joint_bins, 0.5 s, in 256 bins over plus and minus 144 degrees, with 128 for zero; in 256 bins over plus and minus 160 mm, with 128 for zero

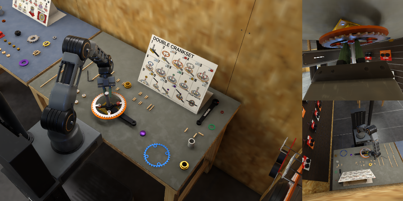R joints -18 47 101 -17 73 -13, 405 57 73, -50 -46 -73, 68 -74 0, 16. Torso joints 584. Base. Camera -281 -723 1273, 51 36 -78, 58 -82 0

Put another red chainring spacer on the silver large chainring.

128 127 128 128 129 128 83 128 128 128 128
